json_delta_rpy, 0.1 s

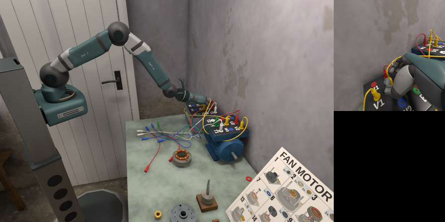R 697 -348 151, 79 16 -59, 20 -98 2, 9, tips 18 30 106, 18 64 108, 6 44 74. Base. Camera -112 -967 657, 56 67 -49, 75 -66 -3

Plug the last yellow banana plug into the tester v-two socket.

{}
